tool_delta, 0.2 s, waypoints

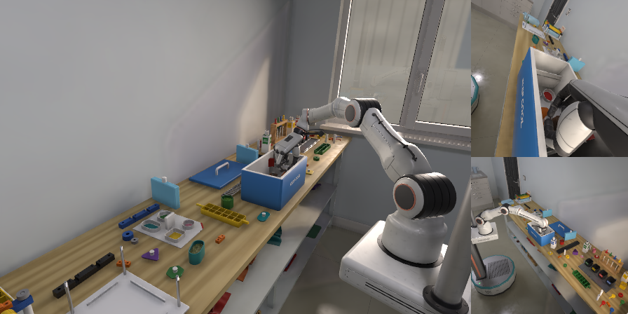R 264 573 1336, 2 100 -1, -90 2 -44, 0, tips 25 52 155, 26 80 157, 9 64 89, -15 61 79, -32 60 72. Base. Camera 666, 1 35 94, 100 -2 0

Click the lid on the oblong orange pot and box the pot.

R500500504500499500500t501509495i502491495m500500500r500500499l501500500 B500500500
